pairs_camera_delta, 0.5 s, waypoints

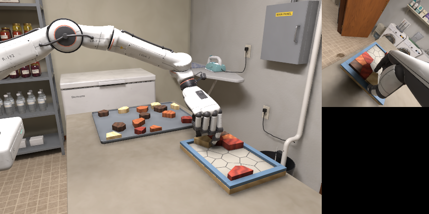R 172 112 881, 2 95 32, 57 25 -78, 34, tips 21 28 177, 21 105 178, 9 62 101, -14 58 87, -31 55 79. Base. Camera 1283, -2 -95 -32

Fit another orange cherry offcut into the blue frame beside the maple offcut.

position x=+0 y=-12 z=-4 grip=+1 thumb thumb_x=+0 thumb_y=+1 thumb_z=+0 index index_x=+0 index_y=-1 index_z=+0 middle middle_x=+0 middle_y=+0 middle_z=+4 ring ring_x=+1 ring_y=-2 ring_z=+5 little little_x=+1 little_y=+0 little_z=+4 | base forward=+0 left=+0 turn_left=+0.0
